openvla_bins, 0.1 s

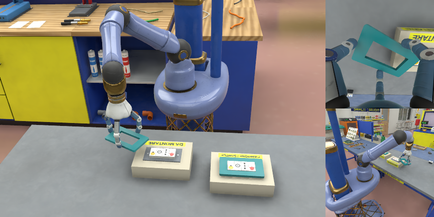R -146 95 1264, 6 84 53, 81 27 -52, 99, tips 0 -59 146, 49 29 146, -48 28 146. Base. Camera 847, -6 -85 -53

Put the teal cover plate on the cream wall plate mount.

143 131 122 127 116 120 151 128 128 128 128 128 128 128 128 128 128 128 128
